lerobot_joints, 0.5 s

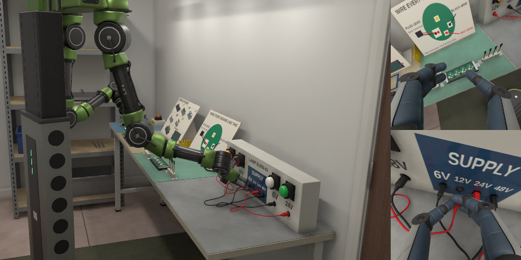R joints 42 10 69 55 -75 15, 577 -475 66, 76 -17 -62, -8 -98 18, 0, tips 0 -9 145, 12 1 143, -12 11 147. L joints 17 -13 127 49 -111 27, 460 178 250, 69 -32 -65, -63 -70 -32, 35, tips 0 27 146, 12 -26 146, -12 -26 146. Torso joints 726. Base. Camera -643 -1603 692, 62 75 -22, 78 -63 3
{"right_j1.pos": 41.6, "right_j2.pos": 9.7, "right_j3.pos": 68.6, "right_j4.pos": 55.1, "right_j5.pos": -74.8, "right_j6.pos": 15.4, "right_grip.pos": 0, "right_thumb_x.pos": 0.0, "right_thumb_y.pos": -9.4, "right_thumb_z.pos": 144.8, "right_index_x.pos": 11.5, "right_index_y.pos": 0.6, "right_index_z.pos": 143.3, "right_middle_x.pos": -11.5, "right_middle_y.pos": 11.5, "right_middle_z.pos": 147.0, "left_j1.pos": 16.6, "left_j2.pos": -13.1, "left_j3.pos": 126.8, "left_j4.pos": 49.2, "left_j5.pos": -110.9, "left_j6.pos": 26.7, "left_grip.pos": 28, "left_thumb_x.pos": 0.0, "left_thumb_y.pos": 27.0, "left_thumb_z.pos": 145.5, "left_index_x.pos": 11.5, "left_index_y.pos": -25.6, "left_index_z.pos": 146.0, "left_middle_x.pos": -11.5, "left_middle_y.pos": -25.6, "left_middle_z.pos": 146.0, "t1.pos": 726.0, "forward.pos": 0.0, "left.pos": 0.0, "turn_left.pos": 0.0}

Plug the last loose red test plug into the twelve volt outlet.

{"right_j1.pos": 41.2, "right_j2.pos": 12.6, "right_j3.pos": 64.0, "right_j4.pos": 55.8, "right_j5.pos": -73.9, "right_j6.pos": 13.1, "right_grip.pos": 0, "right_thumb_x.pos": 0.0, "right_thumb_y.pos": -3.4, "right_thumb_z.pos": 142.4, "right_index_x.pos": 11.5, "right_index_y.pos": -0.4, "right_index_z.pos": 142.8, "right_middle_x.pos": -11.5, "right_middle_y.pos": -1.7, "right_middle_z.pos": 141.2, "left_j1.pos": 16.6, "left_j2.pos": -13.1, "left_j3.pos": 126.8, "left_j4.pos": 49.2, "left_j5.pos": -110.9, "left_j6.pos": 26.7, "left_grip.pos": 28, "left_thumb_x.pos": 0.0, "left_thumb_y.pos": 26.6, "left_thumb_z.pos": 145.1, "left_index_x.pos": 11.5, "left_index_y.pos": -26.0, "left_index_z.pos": 146.1, "left_middle_x.pos": -11.5, "left_middle_y.pos": -26.0, "left_middle_z.pos": 146.1, "t1.pos": 726.0, "forward.pos": 0.0, "left.pos": 0.0, "turn_left.pos": 0.0}
